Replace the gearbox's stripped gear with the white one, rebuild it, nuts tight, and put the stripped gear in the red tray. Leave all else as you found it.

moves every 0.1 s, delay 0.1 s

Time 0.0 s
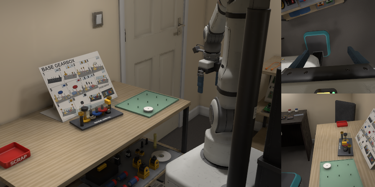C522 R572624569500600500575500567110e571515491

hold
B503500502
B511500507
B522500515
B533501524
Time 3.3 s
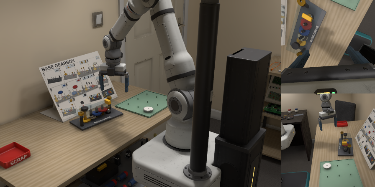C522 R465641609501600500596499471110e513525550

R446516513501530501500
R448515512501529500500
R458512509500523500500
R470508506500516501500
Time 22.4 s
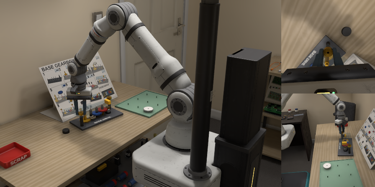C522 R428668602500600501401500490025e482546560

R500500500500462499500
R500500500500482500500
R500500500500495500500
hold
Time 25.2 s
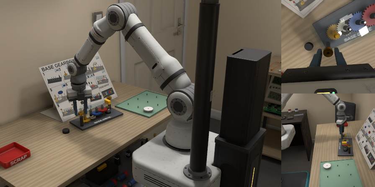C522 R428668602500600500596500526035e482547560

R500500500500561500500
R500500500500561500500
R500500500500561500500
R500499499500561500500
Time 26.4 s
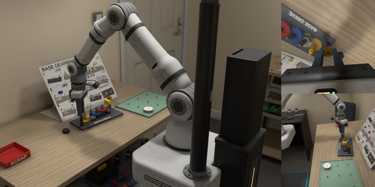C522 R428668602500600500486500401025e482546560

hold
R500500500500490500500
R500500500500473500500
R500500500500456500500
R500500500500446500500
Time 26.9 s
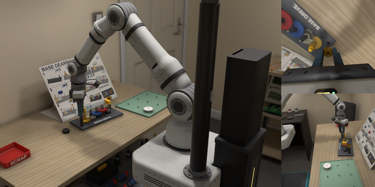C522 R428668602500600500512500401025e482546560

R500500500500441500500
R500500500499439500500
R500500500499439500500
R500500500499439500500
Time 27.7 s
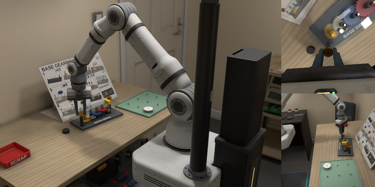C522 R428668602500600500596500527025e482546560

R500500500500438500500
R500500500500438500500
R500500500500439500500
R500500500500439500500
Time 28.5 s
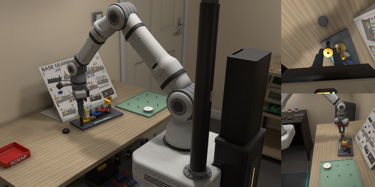C522 R428668602500600500456500590025e482546560

R500500500500439500500
R500500500500439500500
R500500500500439499500
R500500500500438499500
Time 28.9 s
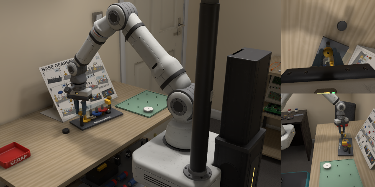C522 R428668602500600501403499523025e482546560

R500500500499442500500
R500500500499448500500
R500500500500462500500
R500500500500481500500
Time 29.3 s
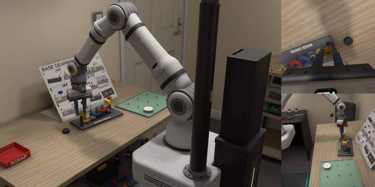C522 R428668602499600500415500447025e482546560

hold
hold
R500500500500500500510
hold
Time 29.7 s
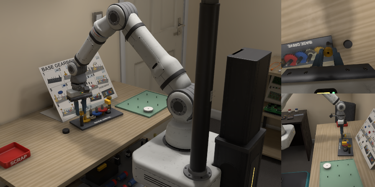C522 R428668602499600500420500439025e482546560

hold
hold
R500500500500503500500
R500500500500517500500
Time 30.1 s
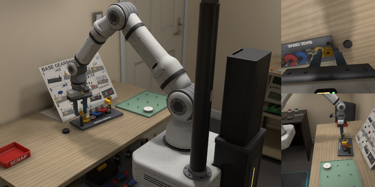C522 R428668602499600500420500440035e482546560

R500499500500534500500
R501499500500547500500
R501500500500553499500
R500500500500556499500
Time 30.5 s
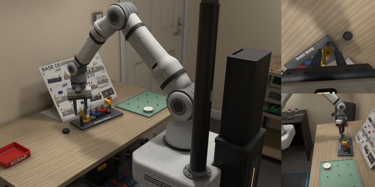C522 R428668602500600500401500487035e482546560

R499500500500557500500
R500499500501557500500
R501499500501557500500
R500500500500557500500
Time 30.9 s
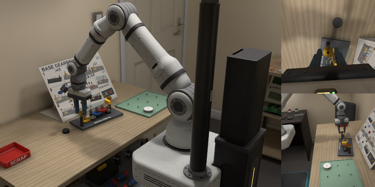C522 R428668602500600500423500563035e482546560

R500500500500557500500
R500500500500557500500
R500500499500557500500
R500500500500557500500
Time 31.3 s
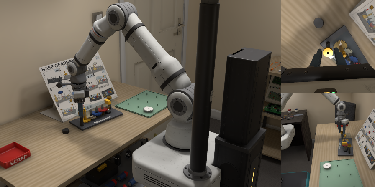C522 R428668602500600500494500600035e482546560

R500500500500557500500
R500499500500557500500
R500499500500557500500
R500500500500556500500
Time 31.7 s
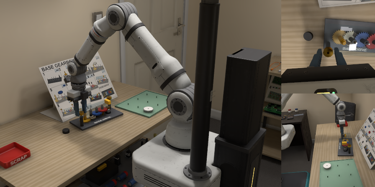C522 R428668601500600500569500573035e482546560

R500500500500556499500
R501500500500557499500
R500500500501557500500
R500500500501557500500
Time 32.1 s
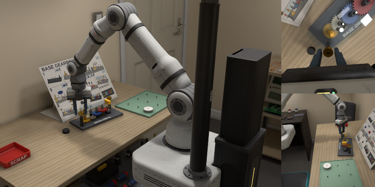C522 R428668602500600499600500500035e482546560

R500499499500556500500
R500499500500551500500
R500500500500543500465
R500500500501526500500
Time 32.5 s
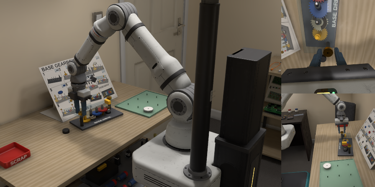C522 R428668602500600500572500431035e482546560

R500500500501510500500
hold
R500499500500497500500
R500499500500483500500
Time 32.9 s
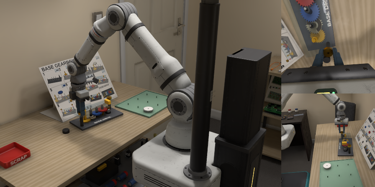C522 R428668602500600500561500420025e482546560

R500499500500466501500
R500499500499453500500
R500499500499447500500
R500499500499444500500
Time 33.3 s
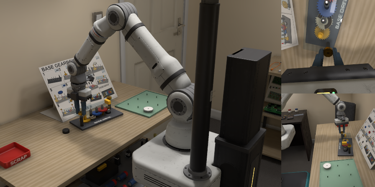C522 R428668602500600500592500461025e482546560

R500499500500443500500
R500499500499443500500
R500499500499443500500
R500499500499443500500
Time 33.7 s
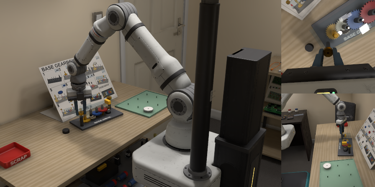C522 R428668602500600500592500540025e482546560

R500499500500443500500
R500499500500443500500
R500499500499443500500
R500499500499443500500
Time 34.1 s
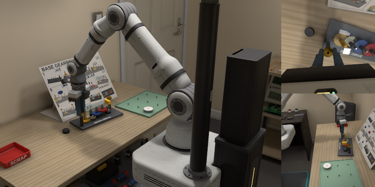C522 R428668602500600500533500594025e482546560

R500499500499443500500
R500499500499443500500
R500499500499443500500
R500499500499443500500
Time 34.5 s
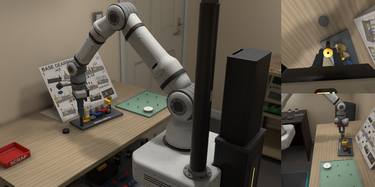C522 R428668602500600501454500589025e482546560

R500499500499443500500
R500499500499443500500
R500499500499443500500
R500499500500443500500
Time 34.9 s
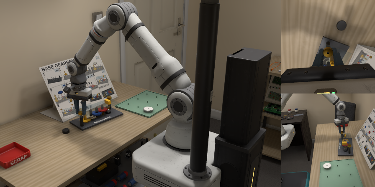C522 R428668602500600500404500526025e482546560

R500499500500444500500
R500499500500449500500
R500499500500457500500
R500499500500474500500
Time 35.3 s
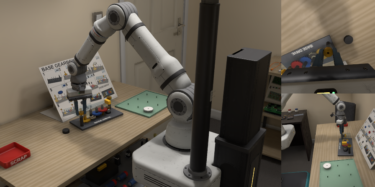C522 R428668602500600500412500453025e482546560

R500499500500490500500
hold
hold
R500499500500500500510
hold
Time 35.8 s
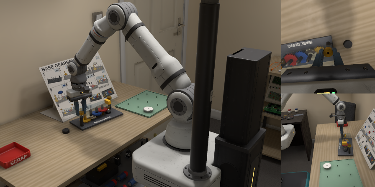C522 R428668602499600500420500439025e483546560

hold
hold
R501500500500503499500
R501500500500517500500
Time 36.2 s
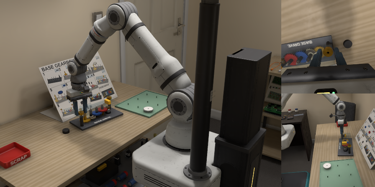C522 R428667602500600500420500440035e483546560

R500500500500534500500
R500500500500547500500
R500500500500553500500
R500500500500556500500
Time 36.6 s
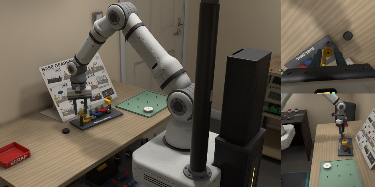C522 R428667602500600500401500487035e482546560

R500500500500557500500
R500500500500557500500
R500500500500557500500
R501499500500557499500
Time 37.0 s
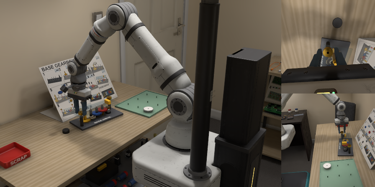C522 R428668602500600500423500563035e482546560

R500500499500557499500
R500500499501557500500
R500500500501557500500
R500499500500557500500
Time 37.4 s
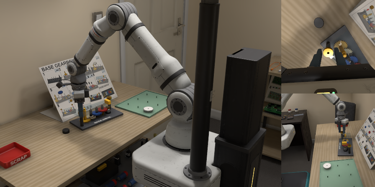C522 R428668601500600500494500600035e482546560

R500500500500556500500
R500500500500556500500
R500499500500557500500
R500499500500557500500
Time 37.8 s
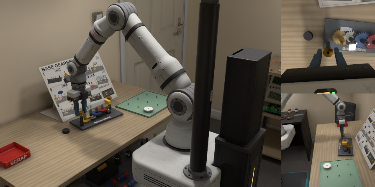C522 R428668601500600500568500573035e482546560

R500500500500557500500
R500500500500557500500
R500500500500557500500
R500499500501557500500
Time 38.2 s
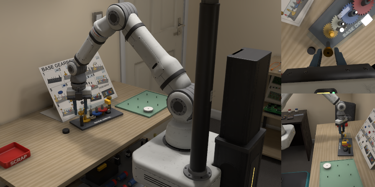C522 R428667602500600499600500500035e482546560

R501500500501556500500
R500500500500551500500
R500500500500543500465
R500499500500526500500
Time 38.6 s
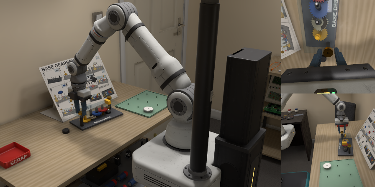C522 R428668602500600500572500431035e482546560

R500499499500510500500
hold
R500499500500497500500
R500499500500483500500
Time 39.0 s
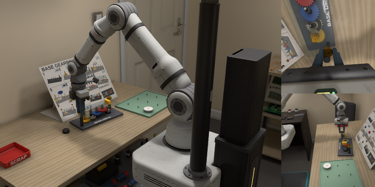C522 R428668602500600500560500420025e482546560

R500499500500466500500
R500499500500453500500
R500499500500446500500
R500499500499444500500
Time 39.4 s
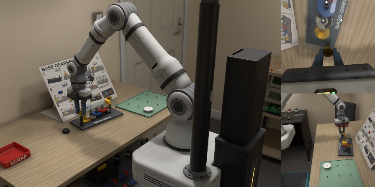C522 R428667602500600500592500461025e482546560

R500499500499443500500
R500499500500443500500
R500498500500443500500
R500498500499443500500
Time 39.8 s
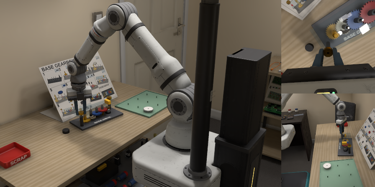C522 R428667602500600500592500540025e482546560

R500498500499443500500
R500498500500443500500
R500498500500443500500
R500498500499443500500
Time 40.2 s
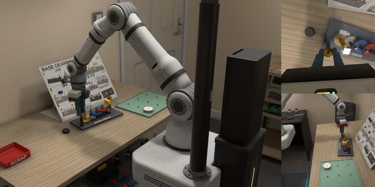C522 R428667602500600500533500594025e482546560

R500498500499443500500
R500497500499443500500
R500497500500443500500
R500497500500444500500
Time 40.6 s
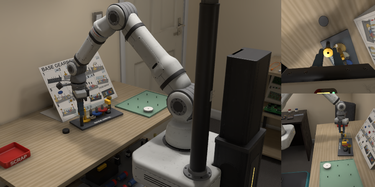C522 R428667602500600500454500589025e482546560

R500497500499443500500
R500497500499443500500
R500497500500443500500
R500497500500443500500
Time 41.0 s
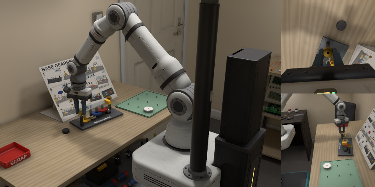C522 R428667602500600500404500527025e482546560

R501500500500444500500
R501500500499449500500
R501500500499457500500
R500500499500474500500
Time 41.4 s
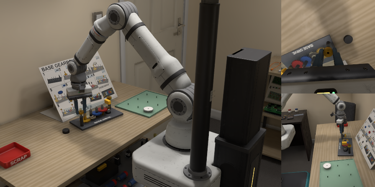C522 R428666602500600500412500453025e483546560

R500500499500490500500
hold
hold
hold
hold
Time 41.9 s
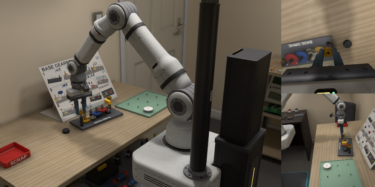C522 R428667601500600500420500439025e483546560

R500488500
R500478500500503500500
R499479495500519500500
R498490490500537500500
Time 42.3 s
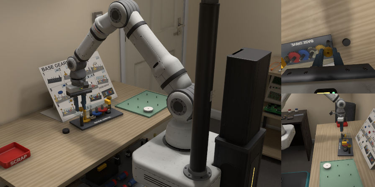C522 R428661601500600500418500443025e484544558

R496503487500550500500
R496511486501555500500
R497515485500558499500
R496515485500558500500
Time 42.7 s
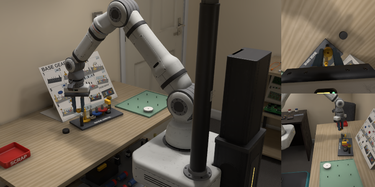C522 R426663596500600501401500511025e484542556

R496515485500558500500
R497515485500558500500
R496515485500558500500
R496515485500558500500
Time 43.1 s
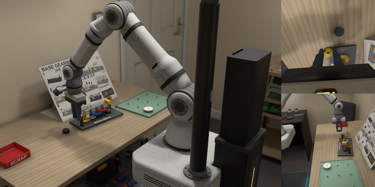C522 R425669590500600500442500581025e480545555

R497515485500558500500
R497514486500558500500
R496514485500558500500
R496516486500556500500
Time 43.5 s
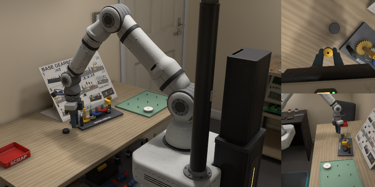C522 R423676584500600500521500598025e477547553

R497521488500545500500
R498525492500532500500
R499520496500517500500
R500511499
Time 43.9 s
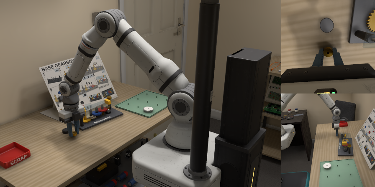C522 R422685579500600500572500570025e472552553

R500504500
hold
hold
R501502500500500500510
hold
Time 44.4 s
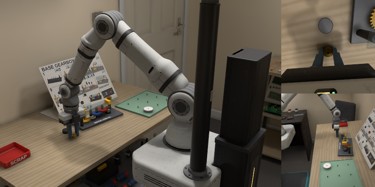C522 R422686579500600500573500568025e471553553

hold
hold
R500495500
R500489500
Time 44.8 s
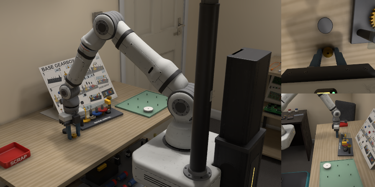C522 R422687579500600500573500568035e471553553

R500482500
R500475500
R500471500
R500469500
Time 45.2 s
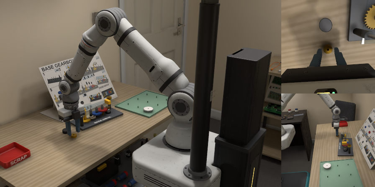C522 R422680579500600500573500568035e474549552

R504470508500509499503
R511471522500526499500
R519476537500542500500
R524481546500552500500
